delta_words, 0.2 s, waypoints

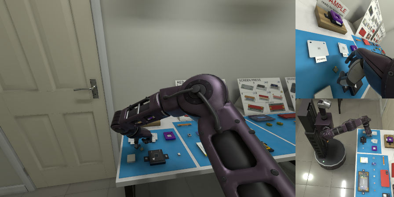R -23 376 383, 5 100 -3, 70 -1 71, 16, tips 14 20 91, 14 59 92, 6 37 62, -8 34 56, -18 33 50. Base. Camera 407, 0 35 94, 100 0 0

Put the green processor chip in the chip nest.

R left 4 down 1 away 2 tipaway 1 cw 9 tipleft 2t500500500i500500500m500500500r500501499l500500499 B500500500
